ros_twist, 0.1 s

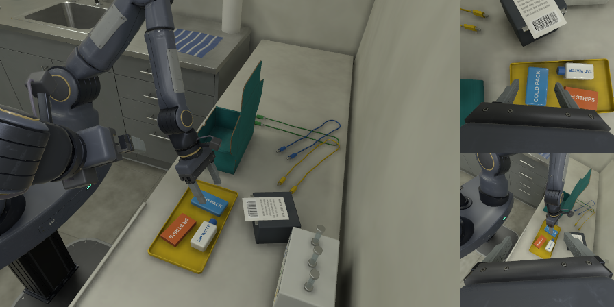R 400 -73 364, -18 71 -68, 83 48 28, 110. L 483 179 68, 45 -5 -89, -12 -99 -1, 74. Base. Camera 714 -368 720, -23 72 -66, 93 36 6

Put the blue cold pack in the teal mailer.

right_twist: {linear: {x: 0.000, y: 0.000, z: 0.000}, angular: {x: 0.00, y: 0.00, z: 0.00}}
right_gripper: {position: 0.110}
left_twist: {linear: {x: 0.025, y: -0.005, z: -0.089}, angular: {x: 0.00, y: 0.00, z: 0.00}}
left_gripper: {position: 0.074}
cmd_vel: {linear: {x: 0.000, y: 0.000}, angular: {z: 0.00}}
